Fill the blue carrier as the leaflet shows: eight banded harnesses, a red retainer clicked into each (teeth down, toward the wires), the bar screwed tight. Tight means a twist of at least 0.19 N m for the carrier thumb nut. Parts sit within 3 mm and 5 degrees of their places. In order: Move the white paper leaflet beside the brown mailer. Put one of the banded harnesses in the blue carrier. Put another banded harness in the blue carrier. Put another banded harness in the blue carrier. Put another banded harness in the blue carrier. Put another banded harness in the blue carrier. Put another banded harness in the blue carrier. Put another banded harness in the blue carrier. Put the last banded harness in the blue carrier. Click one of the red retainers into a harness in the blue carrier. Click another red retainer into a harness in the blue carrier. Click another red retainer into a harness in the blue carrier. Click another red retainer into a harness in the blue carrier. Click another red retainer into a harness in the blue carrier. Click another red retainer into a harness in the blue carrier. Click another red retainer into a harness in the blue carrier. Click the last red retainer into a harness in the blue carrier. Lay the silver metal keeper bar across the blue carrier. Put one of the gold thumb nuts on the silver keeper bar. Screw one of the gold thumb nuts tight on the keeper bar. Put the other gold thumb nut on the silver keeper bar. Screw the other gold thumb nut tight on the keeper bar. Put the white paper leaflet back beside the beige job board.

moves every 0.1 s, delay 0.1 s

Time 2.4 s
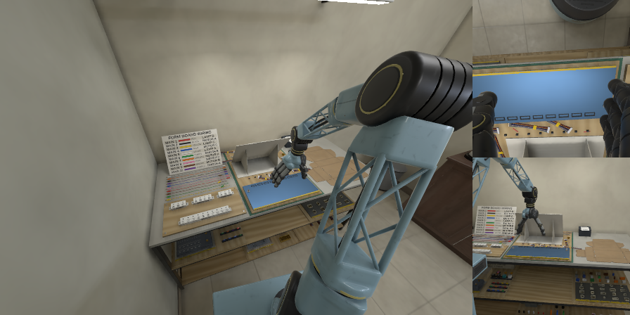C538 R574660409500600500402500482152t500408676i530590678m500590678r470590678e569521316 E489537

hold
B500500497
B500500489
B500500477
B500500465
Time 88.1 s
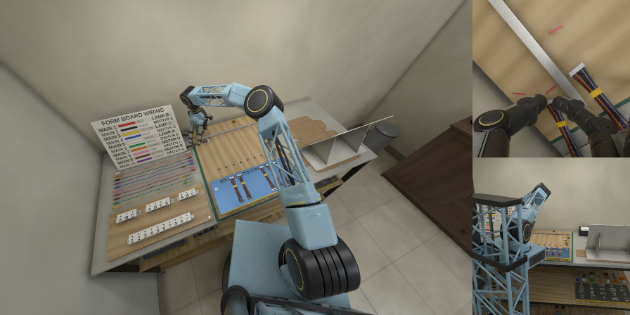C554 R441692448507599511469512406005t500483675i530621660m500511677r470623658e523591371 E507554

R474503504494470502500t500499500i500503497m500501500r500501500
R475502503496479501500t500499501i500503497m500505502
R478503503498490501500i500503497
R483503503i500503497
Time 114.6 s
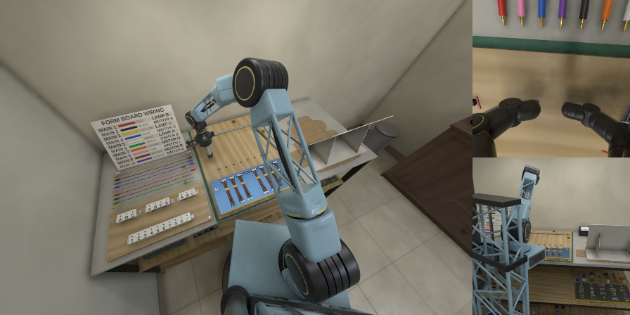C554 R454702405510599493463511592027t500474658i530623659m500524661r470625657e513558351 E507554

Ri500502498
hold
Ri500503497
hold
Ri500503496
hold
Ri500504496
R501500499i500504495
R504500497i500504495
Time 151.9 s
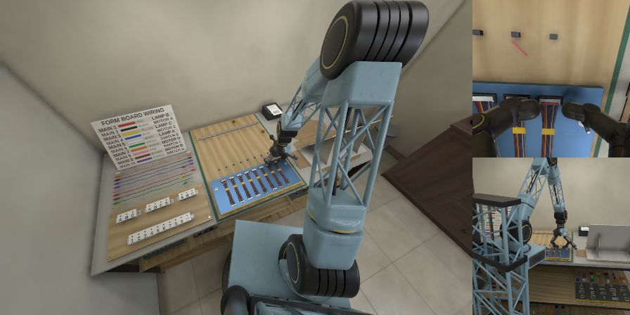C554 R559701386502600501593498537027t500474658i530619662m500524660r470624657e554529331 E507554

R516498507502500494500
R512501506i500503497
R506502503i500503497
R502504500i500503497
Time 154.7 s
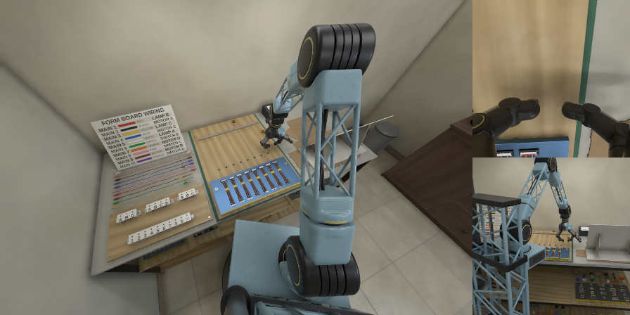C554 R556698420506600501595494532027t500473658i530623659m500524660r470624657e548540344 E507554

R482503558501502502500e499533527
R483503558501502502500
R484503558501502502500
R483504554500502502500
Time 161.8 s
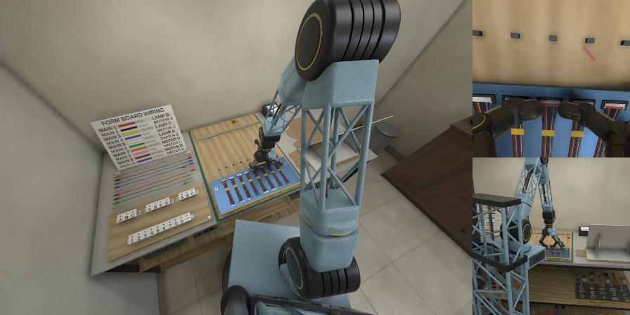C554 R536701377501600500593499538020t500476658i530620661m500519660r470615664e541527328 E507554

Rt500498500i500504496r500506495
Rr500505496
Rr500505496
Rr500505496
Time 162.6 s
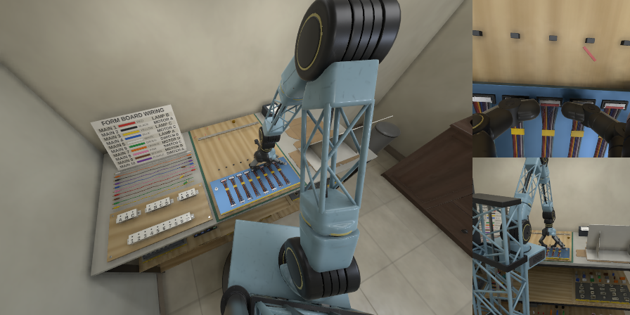C554 R536701377501600500593499538027t500473658i530619662m500524660r470623658e541526328 E507554

R514496507503494493500
R515498507503494493500
R512501505502495495500
R506502503
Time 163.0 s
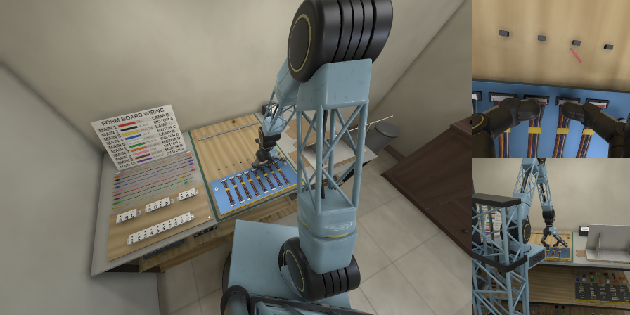C554 R541699380509600504590491544027t500473658i530619662m500524660r470623658e536526327 E507554

R501504501
R500505500
R500506500
R501507500t500500501
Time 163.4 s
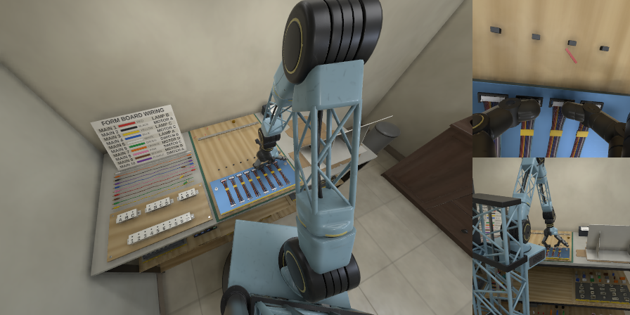C554 R542701381510599505588488546027t500474657i530619662m500524660r470623658e534527328 E507554

R501508500
R501509500t500499503
R501509500t500498504
R502508500t500497505
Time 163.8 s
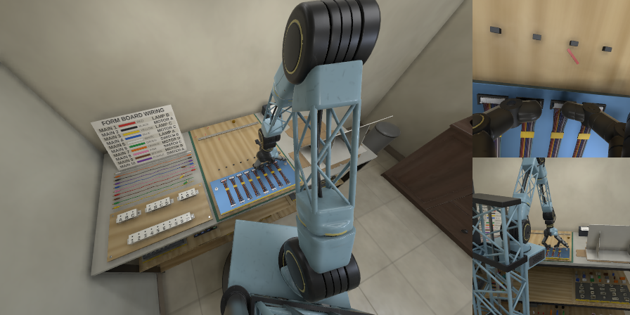C554 R542702381510599505588489546025t500476655i530619662m500524660r470623658e535528329 E507554

R502508500
Rt500496506
Rt500495507
R502507500m500501500
R502503500t500494508
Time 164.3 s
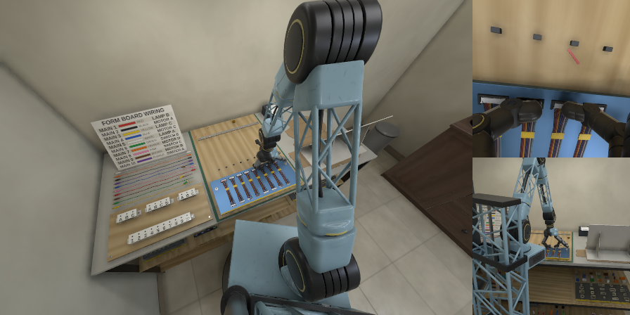C554 R542702381509599505588490546024t500476655i530619662m500524660r470623658e536528329 E507554

R502498500
R501495500501500498500t500493507
R499492500501499499500e498495493
R492489504500493500500e504494494
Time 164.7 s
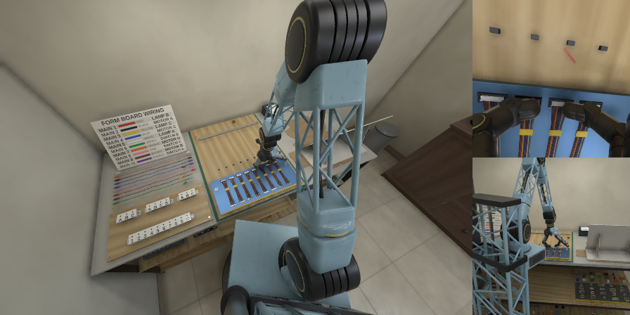C554 R543700381510599505588489545028t500473660i530619662m500524660r470623658e535526327 E507554

R484489509498487501500t500500499e508496497
R472492516497482501500t500503496e505502503
R461497521497480502500t500504496
R455499525496478502500t500503497
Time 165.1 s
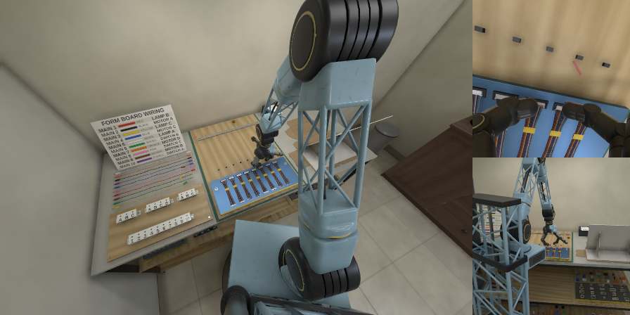C554 R537696384508600505581491559031t500471661i530619662m500524660r470623658e537525326 E507554

R454501526496477502500
R453501527496476502500t500501499
R453501526496476502500
R453500527495476502500
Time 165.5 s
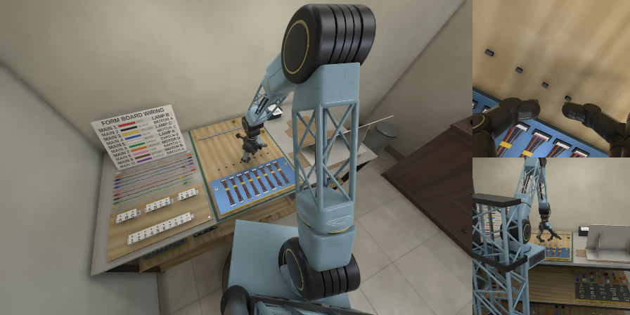C554 R518696394505600501558496581028t500473658i530619662m500524660r470623658e536531333 E507554

R453500527495476502500
R453500527495476501500
R454501526496477500500
R457501523496478500500
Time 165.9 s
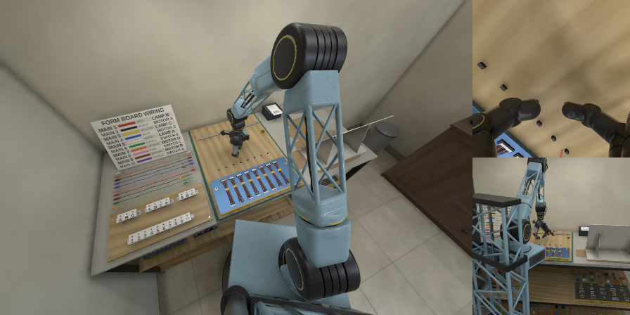C554 R499696405504600495527504596027t500474658i530619662m500524660r470623658e533539342 E507554

R463502520496479500500
R475504514497481500500
R486507508498483499500e497517513
R494505503499490500500e501510508
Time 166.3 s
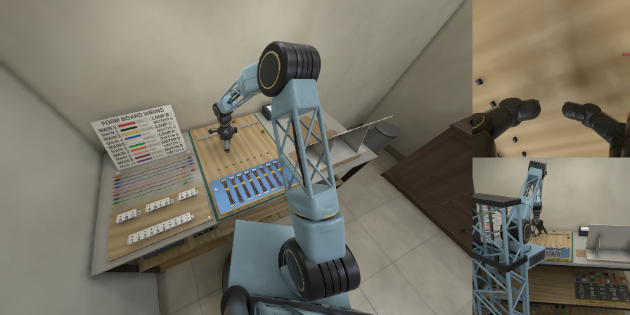C554 R485697413507599491498509600027t500474658i530619662m500524660r470623658e528549350 E507554

R499502502500496500500
R500500500
hold
hold
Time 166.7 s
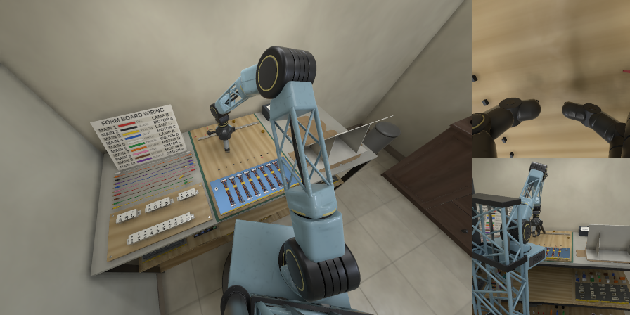C554 R483699414508599490488510599027t500474658i530619662m500524660r470623658e528552352 E507554

R497500498
R493500496
R488502493
R486504492
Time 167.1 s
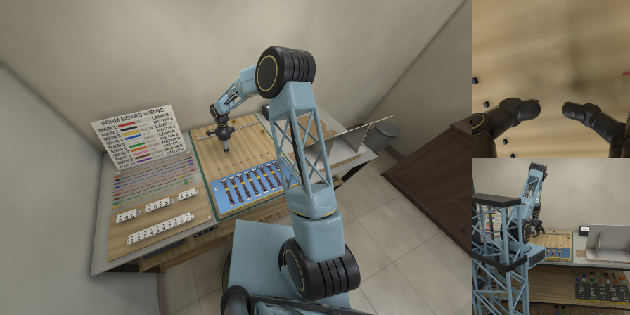C554 R482699413508599491489510599027t500474658i530619662m500524660r470623658e527552351 E507554

R489507494
R495508498
R500505500
R501502500
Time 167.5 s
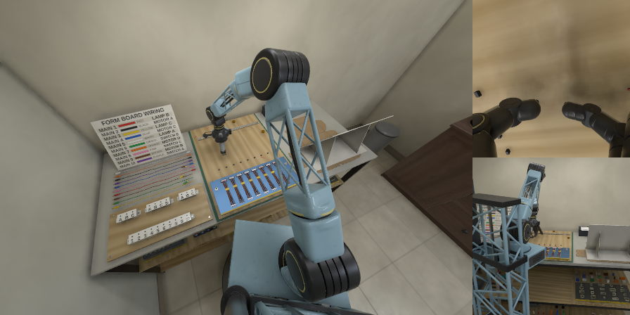C554 R478701411509599491489510599027t500474658i530619662m500524660r470623658e525553351 E507554

Ri500503497
Ri500505495
Ri500504497
Ri500505496
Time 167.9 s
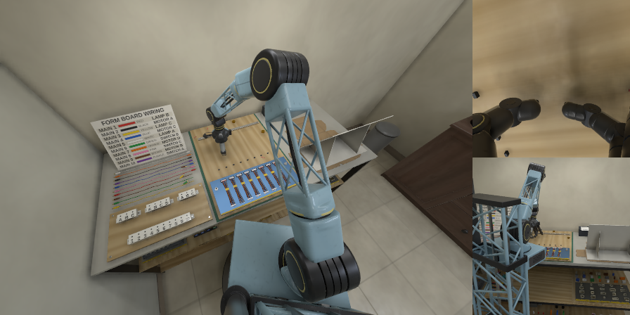C554 R478702411508599491489510599027t500474658i530619662m500524660r470623658e525553352 E507554

Ri500506494
R500501500i500503497
Ri500503497
R500501500i500505496
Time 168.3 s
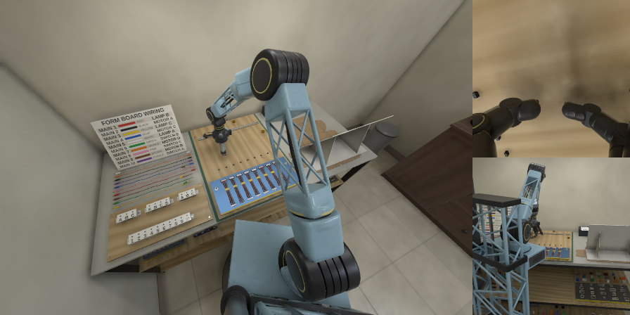C554 R478702411508599491489510599027t500474658i530622660m500524660r470623658e525553352 E507554

hold
Ri500502498
hold
hold
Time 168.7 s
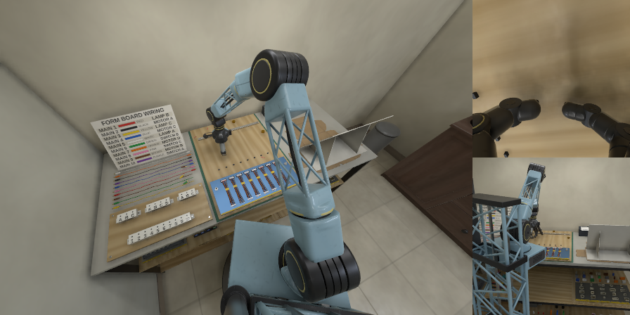C554 R478702411508599491489510599027t500474658i530625657m500524660r470623658e524553352 E507554

R500501500
hold
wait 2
R503500498
R506500496
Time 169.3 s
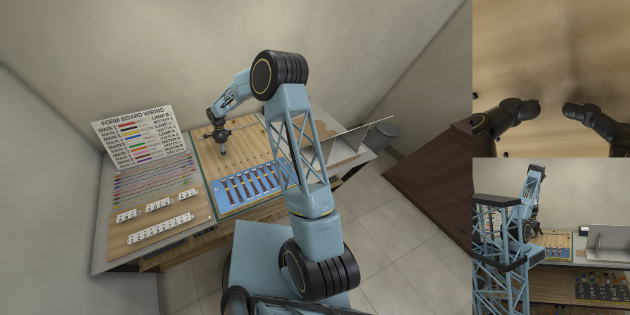C554 R478702411508599491489510599027t500474658i530625657m500524660r470623658e524554352 E507554

R511500493
R514500492
R513500492
R509499495
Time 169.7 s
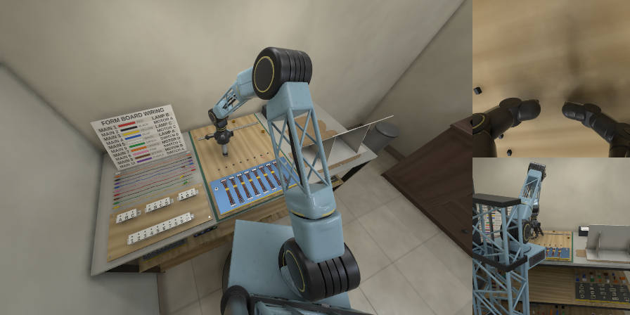C554 R481703409508599491489510599027t500474658i530625657m500524660r470623658e526551351 E507554

R504498497
R502497499
R500494500
R500492500
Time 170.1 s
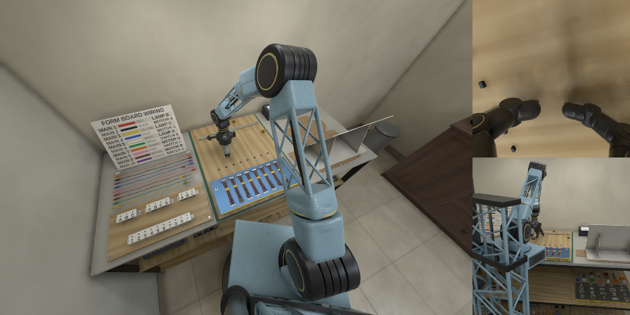C554 R484702408508599491489510599027t500474658i530625657m500524660r470623658e527550350 E507554

hold
R500497500
hold
hold
R499500505501500501500
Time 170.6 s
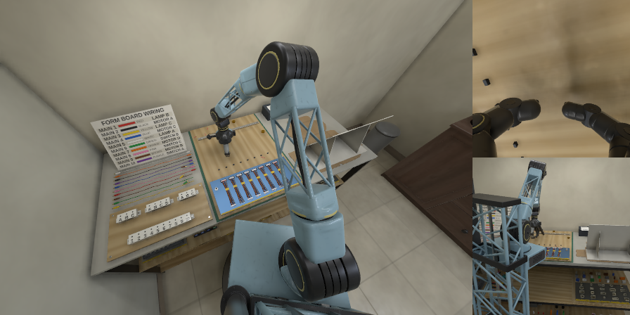C554 R484700408508599491489510599027t500474658i530625657m500524660r470623658e528549349 E507554

R497501511503501503500
R493502521504501504500
R489502530505501504500
R485503540505501504500
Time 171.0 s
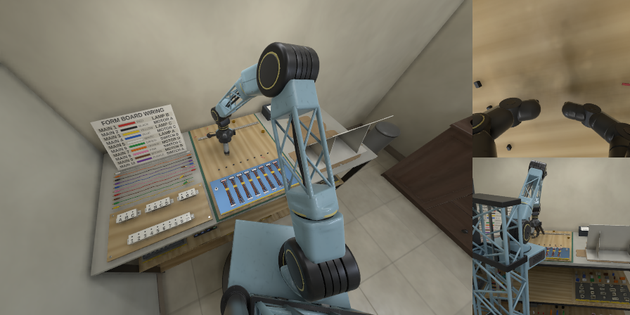C554 R482700412505600494489507599027t500474658i530625657m500524660r470623658e528550350 E507554

R483504544505501504500
R484505543504501503500
R486505537
R490507525
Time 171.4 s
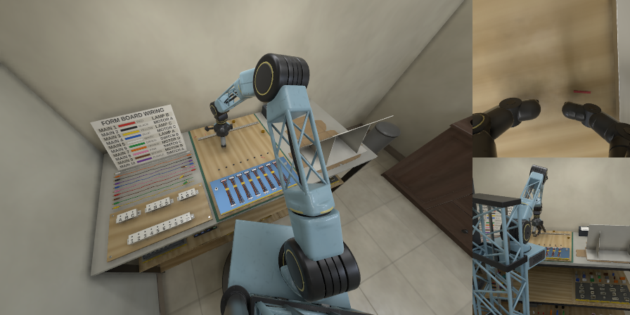C554 R476702429501600499490501600027t500474658i530625657m500524660r470623658e527558356 E507554

R495507514
R498505505
hold
hold
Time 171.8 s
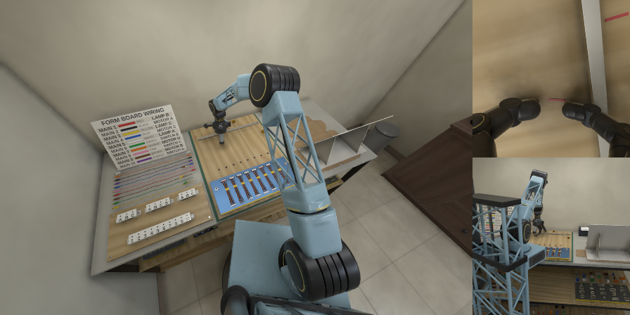C554 R473704436500600500491500600027t500474658i530625657m500524660r470623658e525565359 E507554

hold
R502496498499500500500
R504493494498500499500e505495499
R510490484498499498500e507488495
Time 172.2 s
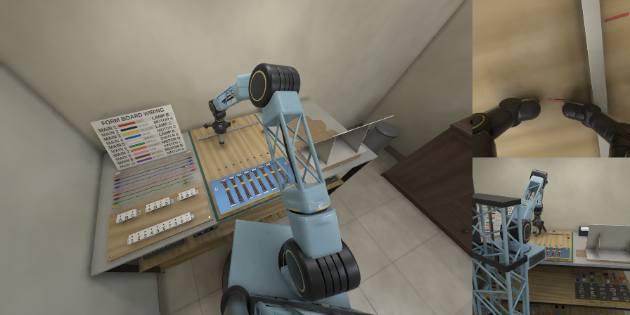C554 R473704436500600500491500600027t500474658i530625657m500524660r470623658e525564359 E507554

R516490474497499497500
R522490465497499497500
R525490461496499497500
R524492462496499497500
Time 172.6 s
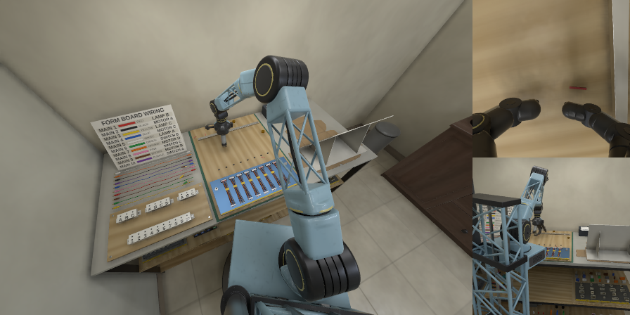C554 R479700427504600497490504599027t500474658i530625657m500525660r470623658e528557355 E507554

R520494468496500497500
R514499478496500498500
R508503487497499498500
hold
